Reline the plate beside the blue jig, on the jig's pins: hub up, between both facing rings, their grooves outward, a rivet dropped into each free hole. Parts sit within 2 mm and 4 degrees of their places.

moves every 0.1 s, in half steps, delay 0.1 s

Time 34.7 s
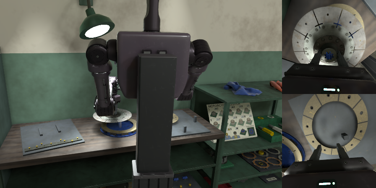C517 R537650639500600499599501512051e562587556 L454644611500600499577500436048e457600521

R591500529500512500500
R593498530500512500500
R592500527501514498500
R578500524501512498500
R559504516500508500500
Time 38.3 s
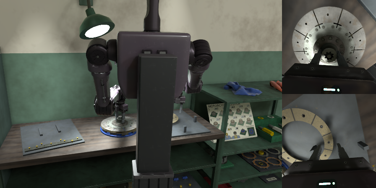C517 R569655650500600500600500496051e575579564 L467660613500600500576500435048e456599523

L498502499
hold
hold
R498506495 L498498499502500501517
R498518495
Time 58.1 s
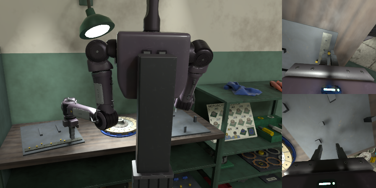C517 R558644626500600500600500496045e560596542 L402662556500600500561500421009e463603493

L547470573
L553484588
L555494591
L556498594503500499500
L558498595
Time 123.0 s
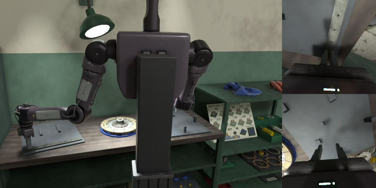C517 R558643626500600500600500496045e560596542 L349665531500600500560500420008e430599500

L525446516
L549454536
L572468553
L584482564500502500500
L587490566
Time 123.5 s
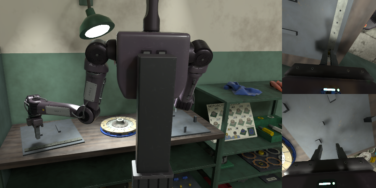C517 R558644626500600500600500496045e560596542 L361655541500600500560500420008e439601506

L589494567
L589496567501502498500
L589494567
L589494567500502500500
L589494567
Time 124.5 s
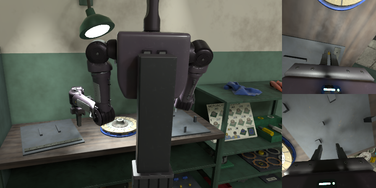C517 R558644626500600500600500496045e560596542 L409652578500600500558500418008e457603505

L586494567501502498500
L586494567
L589494567
L589494567502502501500
L586492567
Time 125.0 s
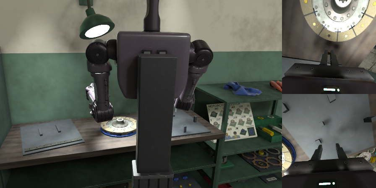C517 R558644626500600500600500496045e560596542 L433651597500600499557499418008e456602511

L586494565501502498500
L587494566501502498500
L589492567
L586492567500502500500
L586494565
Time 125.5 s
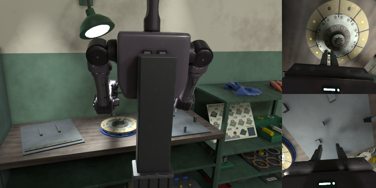C517 R558644626500600500600500496045e560596542 L457650616500600499555500417008e455599525

L584496564503502499500
L581502560503502499500
L571510554
L559520546
L539532528501502498500
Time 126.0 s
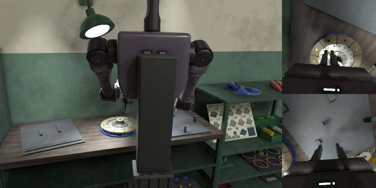C517 R558644626500600500600500496045e560596541 L478651633500600499554500416008e460588544

L520540513
L506534501
L501520498
hold
hold
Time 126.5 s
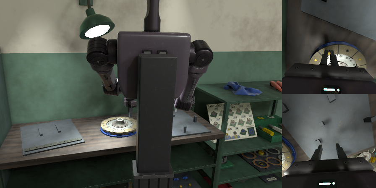C517 R558644626500600500600500496045e559596541 L483660637500600500553500415008e463581551

hold
L498498495
hold
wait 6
L497498494
hold
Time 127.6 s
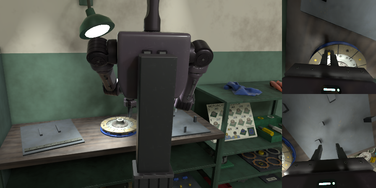C517 R558644626500600500600500496045e560596541 L483660637500600500553500415008e463581551

hold
hold
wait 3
L497504496
L497510496
L499514497
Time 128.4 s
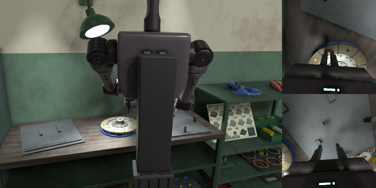C517 R558644626500600500600500496045e560596541 L482661636500600500553500415008e462581551

L499512497502500501511
L498506495
hold
L497498496
hold
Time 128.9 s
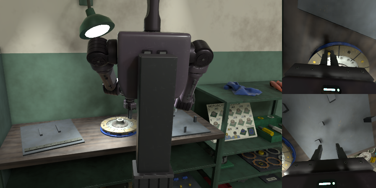C517 R558644626500600500600500496045e560596541 L483664636500600500553500415008e463580552

hold
L500494496
L500486496
L500472496
L498448495
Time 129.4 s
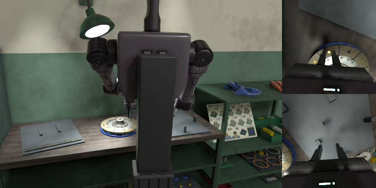C517 R558644626500600500600500496045e560596541 L483663636500600500553500415019e463581552

L498430492500500500516
L500428475
L502434454498504499500
L504452429498506499500
L506470410500506500500
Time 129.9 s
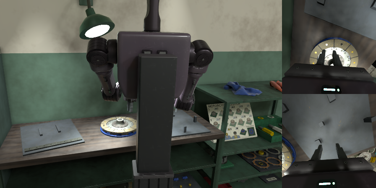C517 R558644626500600500600500496045e559596541 L483645630500600500552500414035e463591539

L505484398499508502500
L507494395499508502500
L509498396498508499500
L507498395498510499500
L506498396498510499500e493518412
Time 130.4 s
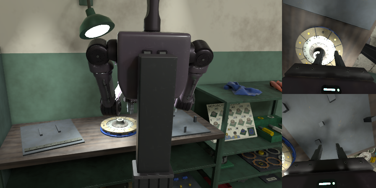C517 R558644626500600500600500496045e560596542 L485641603500600501546500411035e465601513

L506500396497508501500e488512414
L507498404499508502500e491506420
L506498414500506500500e493502430
L504500438498504499500e493500451
L502500462
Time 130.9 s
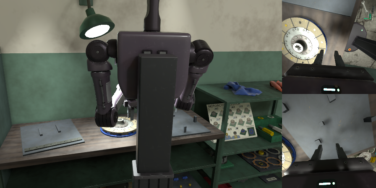C517 R558644626500600500600500496045e560596542 L487640579500600501539501408035e462603495

L502500483500502500500
hold
hold
L499498497
hold
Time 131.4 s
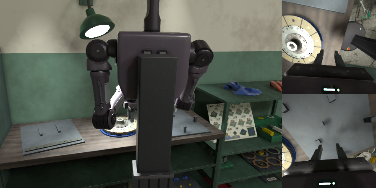C517 R558644626500600500600500496045e560596542 L487641575500600500538500407035e460603490

hold
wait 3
L498500499
L498502499
hold
hold
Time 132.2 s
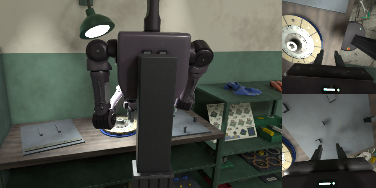C517 R558644626500600500600500496045e560596542 L487641574500600500538500408035e460603490

hold
hold
hold
hold
hold
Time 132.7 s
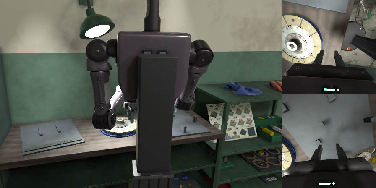C517 R558644626500600500600500496045e560596542 L487641575500600500538500408035e460603490

hold
hold
hold
hold
hold
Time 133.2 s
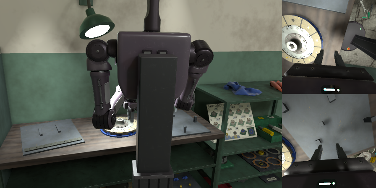C517 R558644626500600500600500496045e560596542 L487641575500600500538500408035e460603490

done
